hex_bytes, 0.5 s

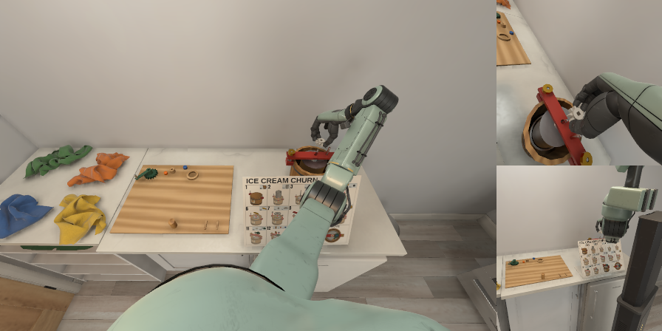R 303 521 600, 0 100 0, -49 0 87, 30, tips 19 31 149, 31 79 150, 8 79 149, -13 51 68. Base. Head -25 49. Camera 791, 0 75 66, 100 0 0

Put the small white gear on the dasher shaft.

80780595780480682EDE8800800800800800800800800800800800800800800800800800
